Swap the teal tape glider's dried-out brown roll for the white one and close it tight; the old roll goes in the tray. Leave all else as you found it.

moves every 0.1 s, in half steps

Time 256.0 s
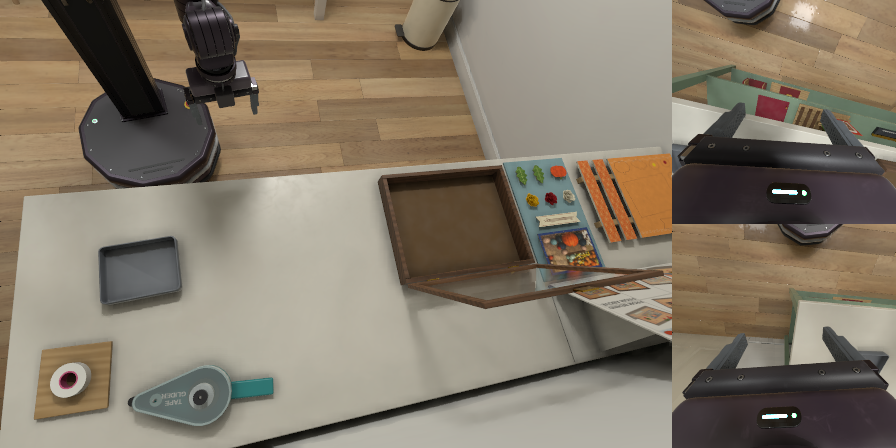C569 R353653315500600500594500534110e322605399 L467667367500600500594500535110e424607447

R499498502 L499498502
R499504502 L499504502
R499518502e500516496 L499518502e503518495
R499534502e500536496 L499534502e502536497
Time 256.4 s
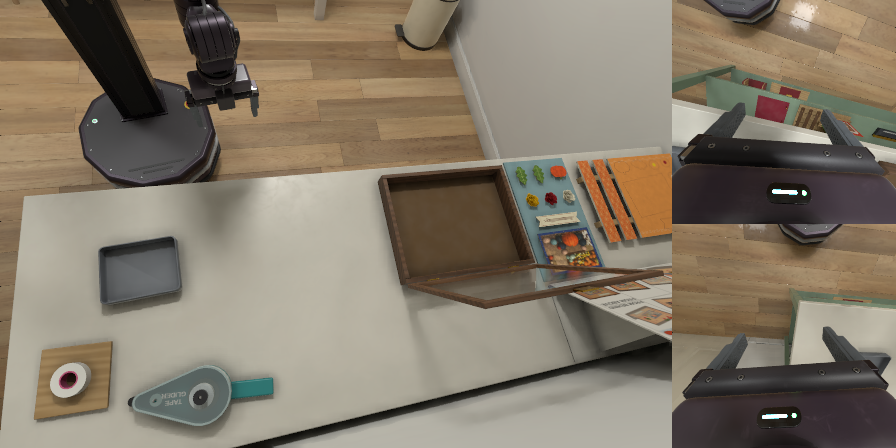C569 R353657315500600500594500535110e321606399 L467670367500600500594500535110e424608447

R499546502e500544496 L499544502e502544497
R499550502e499542495 L499550502e505542496
R499546502e499540495 L499548502e505540496
R498540503e500538496 L501538503e502540497
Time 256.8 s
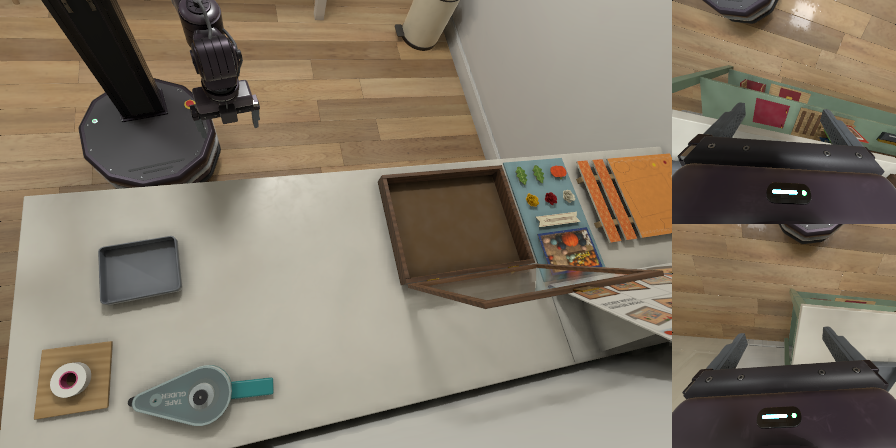C569 R353667315500600500594500535110e321616399 L468681367500600500594500535110e424618447

R498534503e502538497 L499532502e500538496
R499524502e505538496 L498524503e500538496
Re505522496 L499510502e502522497
R499500502
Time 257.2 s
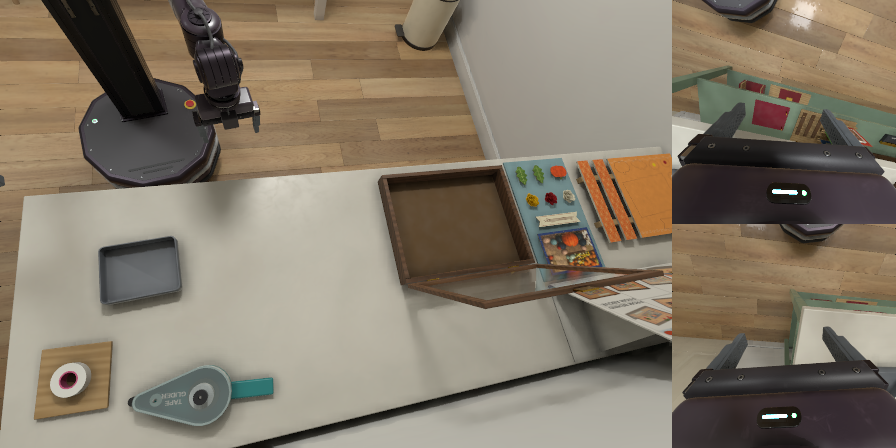C569 R353672315500600500594500535110e322624399 L468685367500600500594500535110e424626447

hold
hold
hold
hold
B503501504
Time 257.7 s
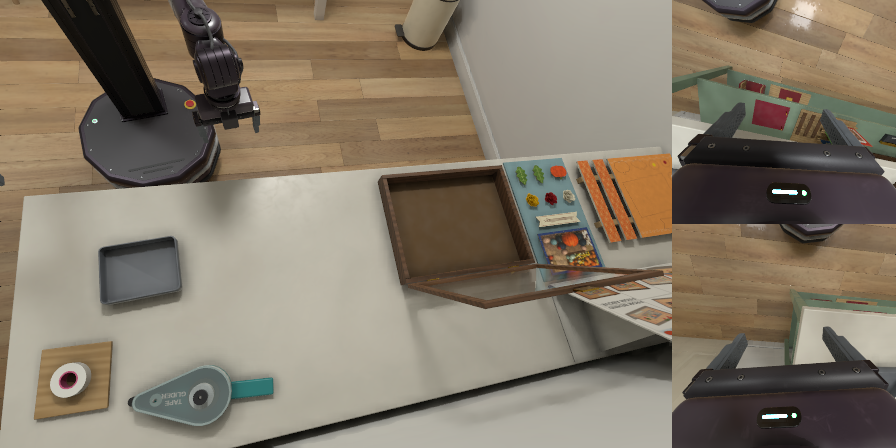C569 R353672315500600500594500535110e321623399 L468685367500600500594500535110e424626447

B509504512
B515507520
B521510527
B526512533
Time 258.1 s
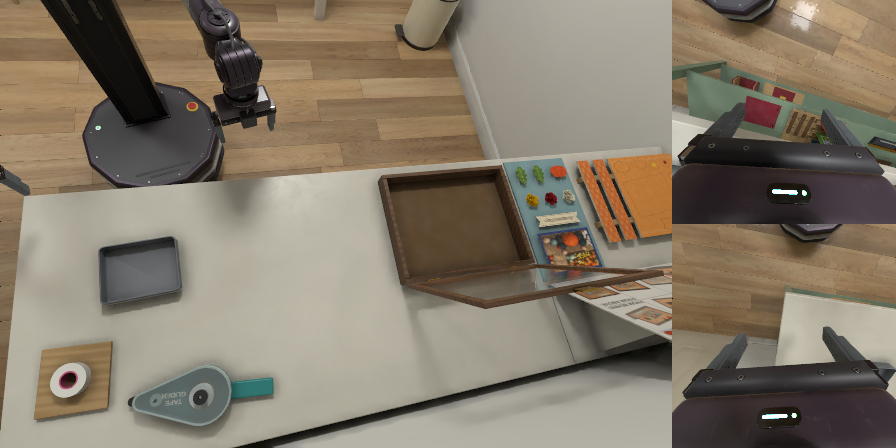C569 R368672309500600500591500541110e329623392 L479685369500600500591500541110e429625445

L502500501 B531514539
B536516546
B539519551
B543521556
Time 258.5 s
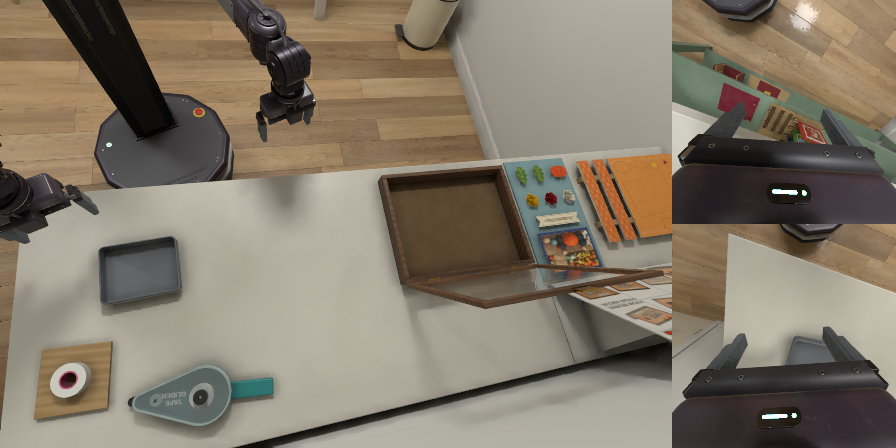C569 R402672300500600500584500554110e351623377 L503685375500600500584500554110e442626444

B545522560
B548524563
B549525565
B551525566
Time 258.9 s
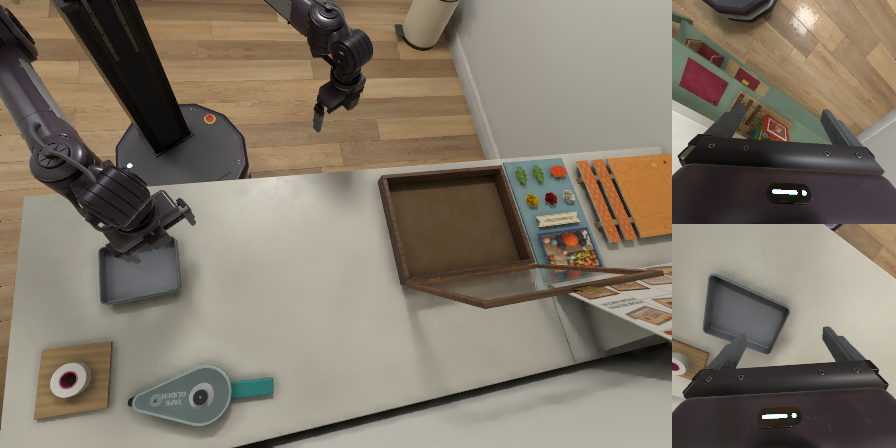C569 R451672296500600500572500569110e383623362 L534685390500600500572500569110e460626445

B551525567
B550525566
B549525565
B548524563
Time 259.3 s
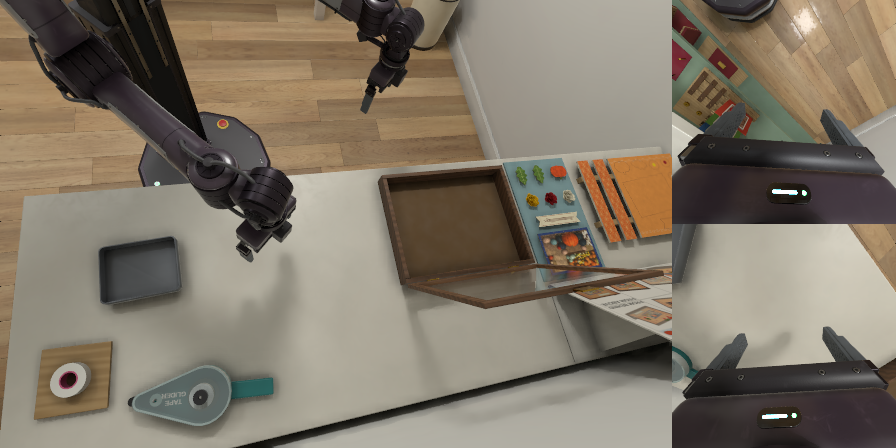C569 R500672302500600500556500583110e421623353 L563685410500600500556500583110e479626449

B546522560
B543520556
B540519552
B535517547
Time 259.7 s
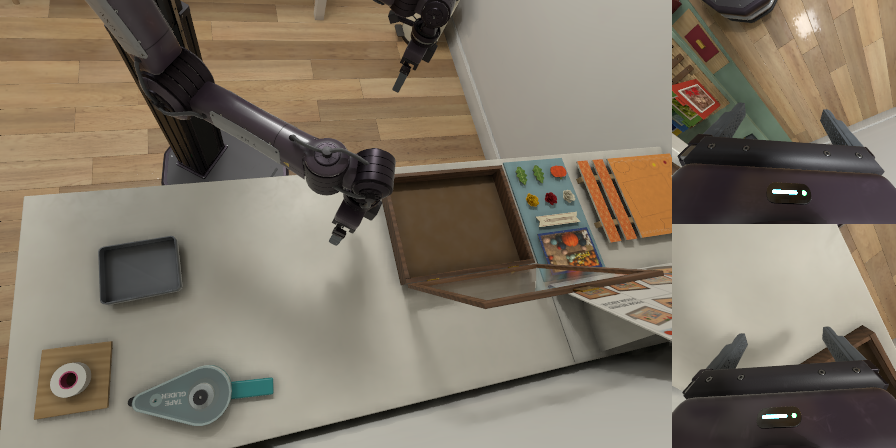C569 R539672314500600500542500591110e454623351 L583686432500600500542500591110e494626456

B531515541
B526512534
B521510527
B516507520
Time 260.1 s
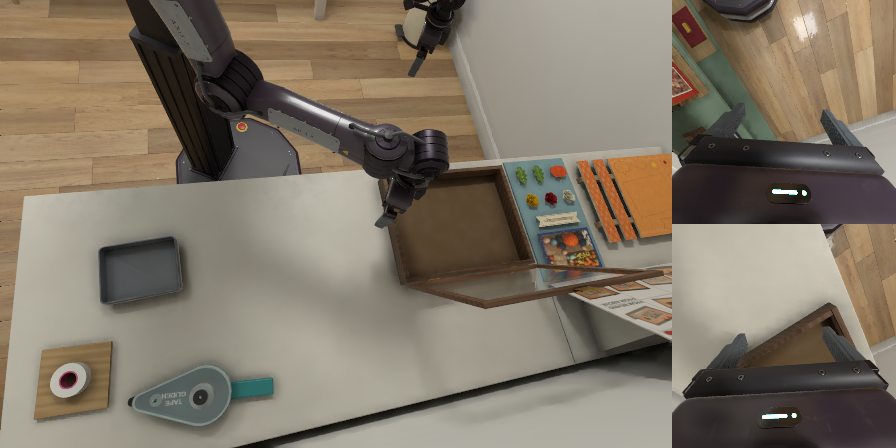C569 R561672325500600500532500595110e474624353 L593686446500600500532500595110e503626462

B510504513
B504502506
hold
hold
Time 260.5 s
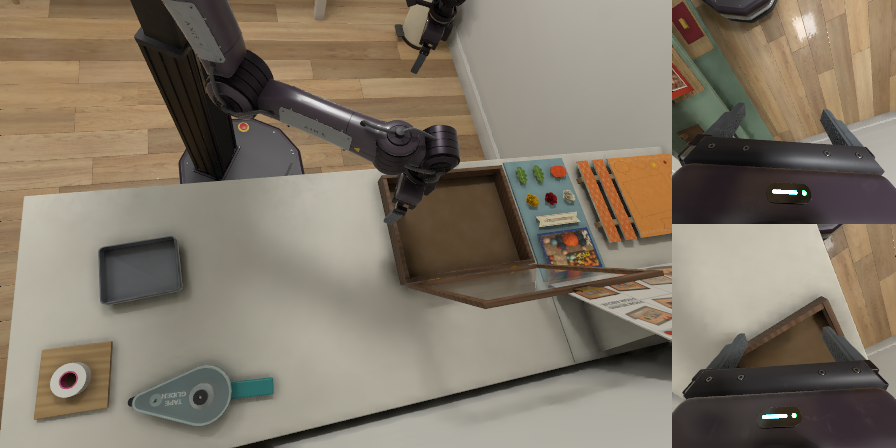C569 R564672326500600500531500595110e478624354 L594685448500600500531500595110e504626463

hold
hold
hold
hold
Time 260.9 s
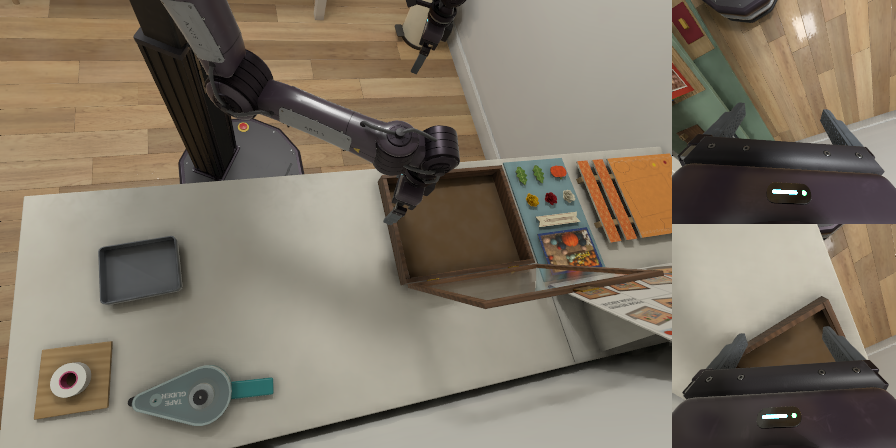C569 R564672326500600500531500595110e479623353 L594686448500600500531500595110e505626463

hold
hold
hold
R491498492500508500460
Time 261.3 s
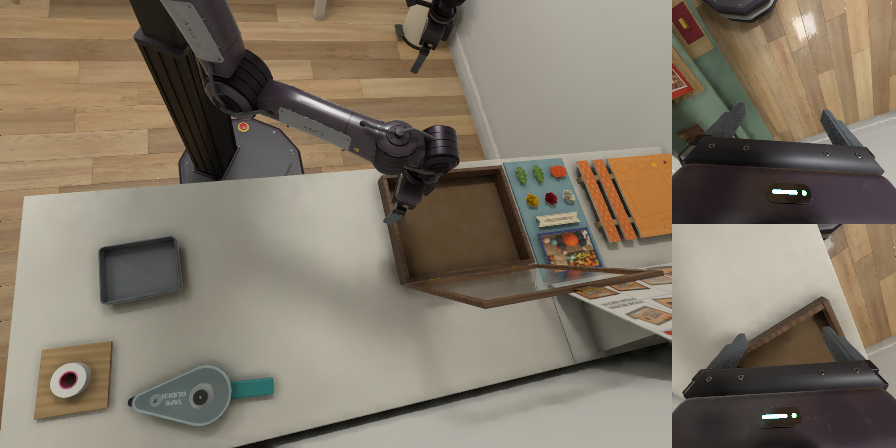C569 R564672326500600500532500595110e479623353 L594685448500600500531500595110e505626463

R483500482500518500460
R468500469500534500460
R452498452500550500460
R436498436500566500460
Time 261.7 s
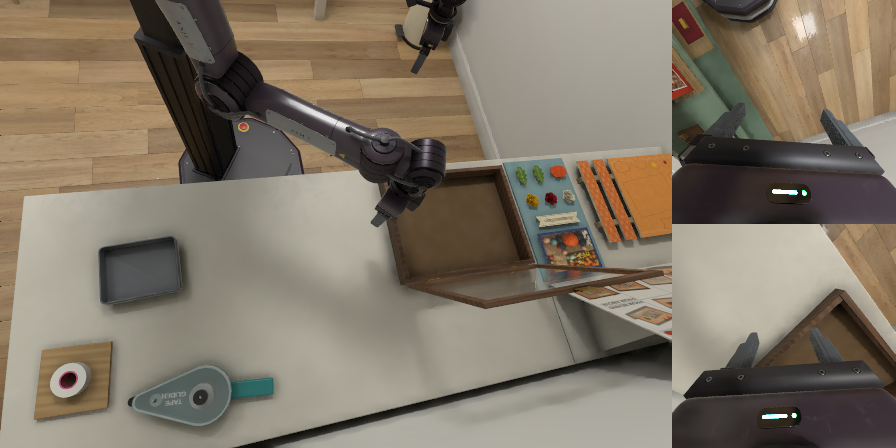C569 R556672318500600500559500580070e474625353 L594685448500600500531500595110e505626463

R426500425500578500471
R423502418500584500500
R421500417500584500500
R421500417499586502500
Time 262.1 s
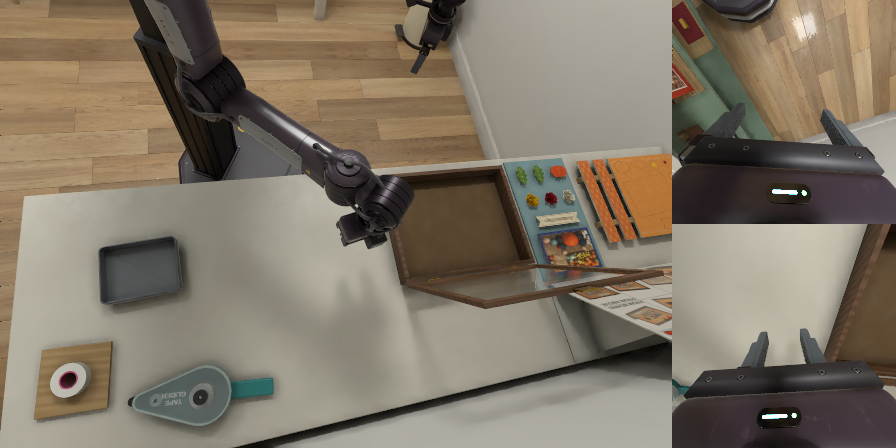C569 R539672299500600501596500528045e467626353 L594685448500600500531500595110e505626463

R421500417497586501500
R420500419497586501500
R420500419500584500500
R421500417500586500500
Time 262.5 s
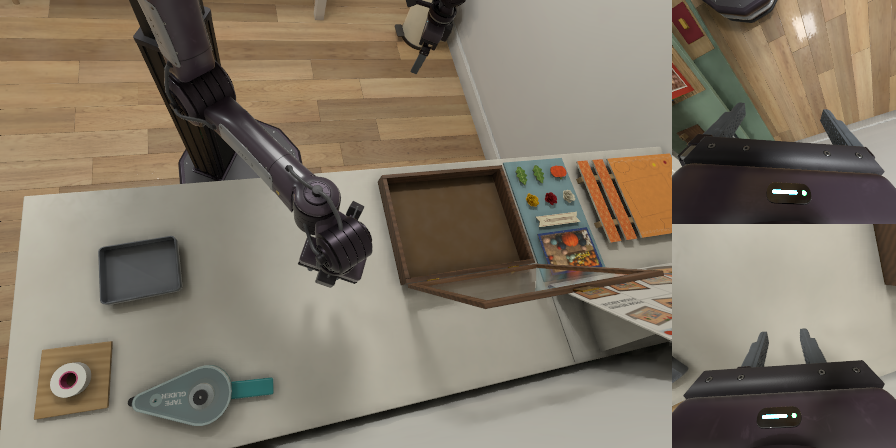C569 R521673281500600501593500463045e463626350 L594685448500600500531500595110e505626463

R423500418499586502500
R420498419499584502500
R420498419499584502500
R420500419497586501500
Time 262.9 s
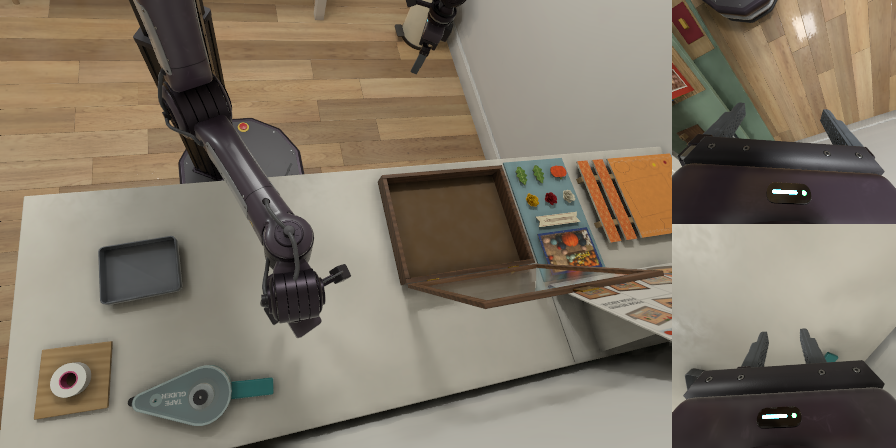C569 R504673262500600501550501413045e463625342 L594685448500600500531500595110e505626463

R421500417498586499500
R422500420500584500500
R424498421499582502500
R428498426499578502500
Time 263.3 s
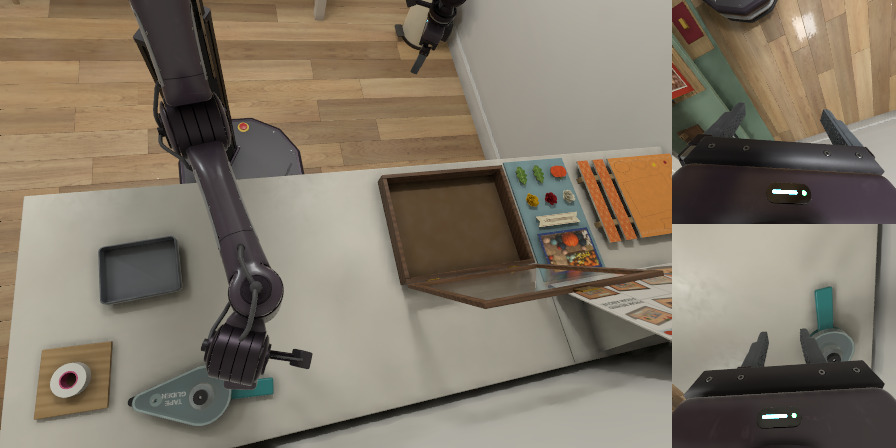C569 R487673244500600501487501401045e464621330 L594685448500600500531500595110e505626463

R433498434499572502500
R442498441497564501500
R448496447497556501500
R454496456499548502500
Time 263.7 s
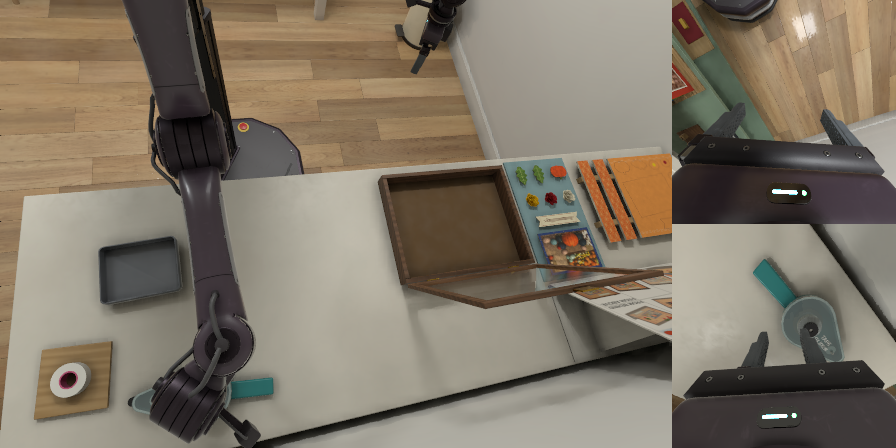C569 R475673231500600500442500418045e467614318 L594685448500600500531500595110e505626463

R462498463500540500500e502472462
R470498472500532500500e501478471
R476496478497524501500
R485496486497516501500
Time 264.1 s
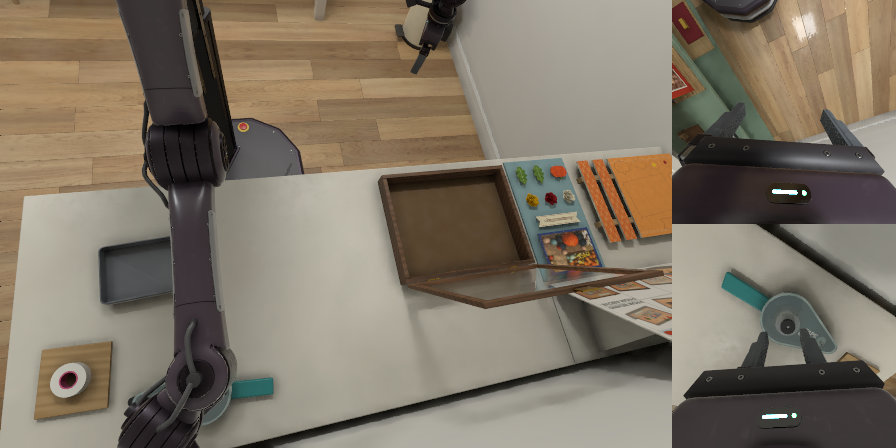C569 R469673224500600500425500433045e467609311 L594685448500600500531500595110e505626463

R490496494500510500500
hold
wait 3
R499498502
hold
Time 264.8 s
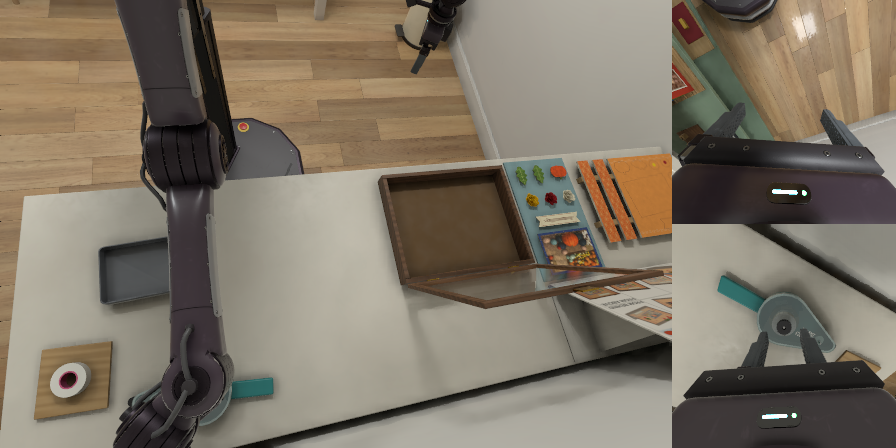C569 R468673223500600500423500436045e467608309 L594685448500600500531500595110e505626463

hold
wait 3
R499496506
hold
hold
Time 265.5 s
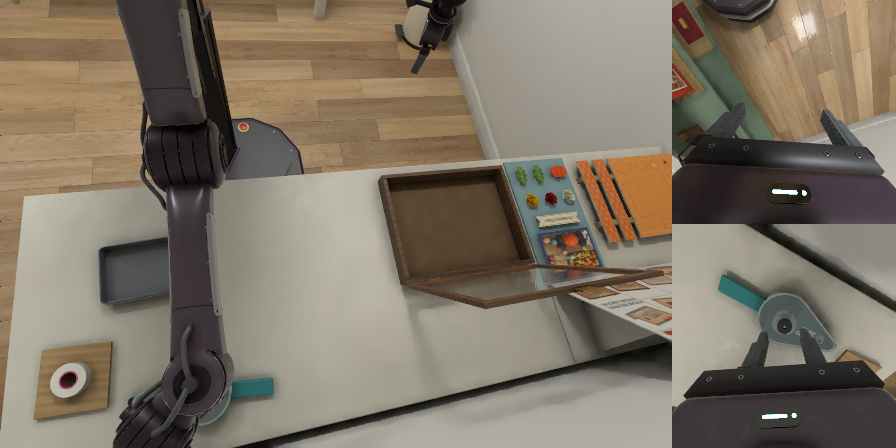C569 R468673224500600500423500436045e467608310 L594685448500600500531500595110e505626463

hold
R498510503
R498526503
R499536506
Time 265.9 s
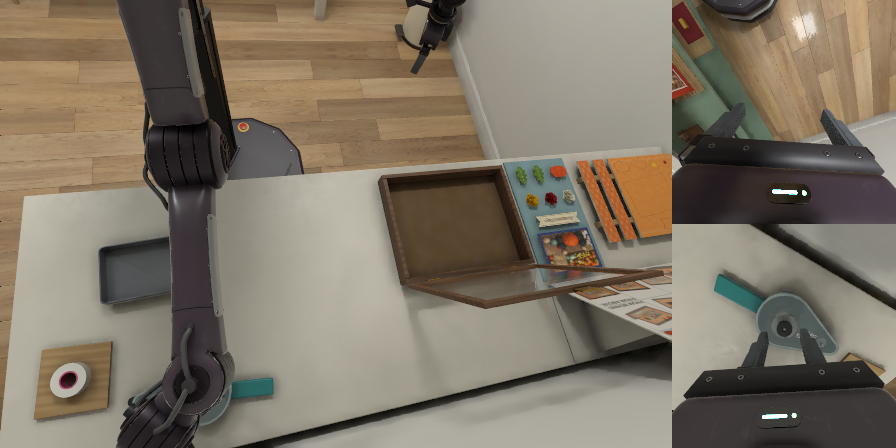C569 R468677224500600501423500436045e468608310 L594685448500600500531500595110e505626463

R499536506
R498526503
R499514502
R499504502
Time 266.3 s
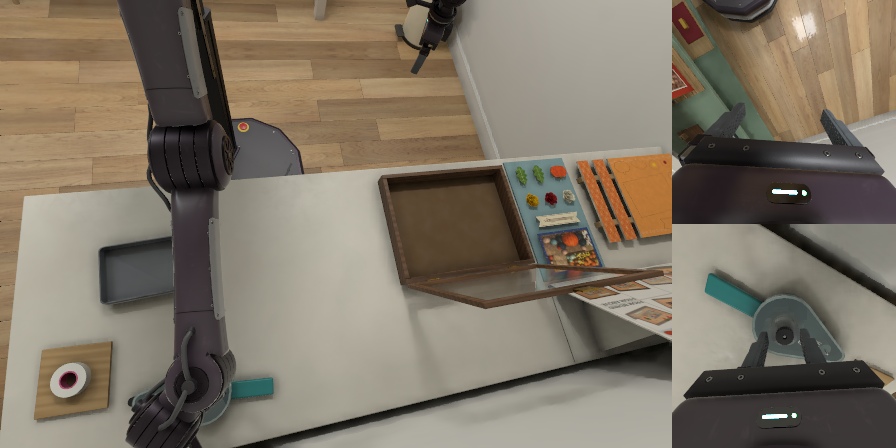C569 R468683224500600500423500436045e469607309 L594685448500600500531500595110e505626463

R498500503
hold
R498498503498502499460
R498498503500502500460
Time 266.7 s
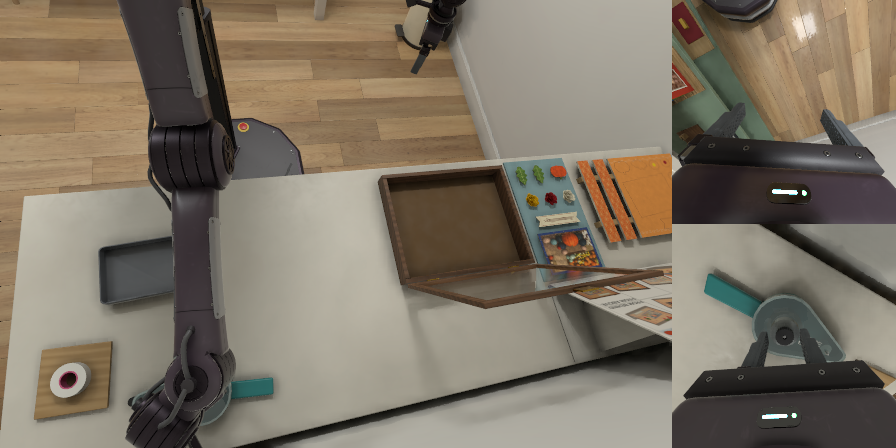C569 R468683224500600500423500436045e469607309 L594685448500600500531500595110e505626463

R498498503500500500460
hold
R499498502500500500460
hold
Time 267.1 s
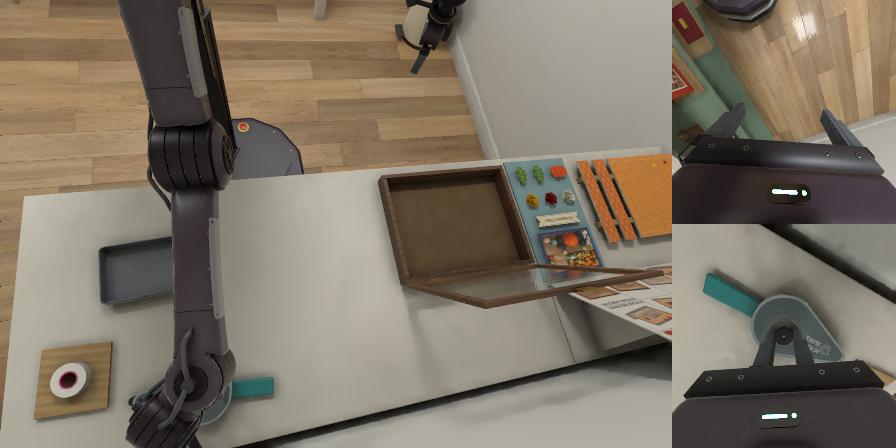C569 R468683224500600500423500436025e469607309 L594685448500600500531500595110e505626463

hold
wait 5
R498502503500496500500
R498506503500492500500
R498508503500482500500
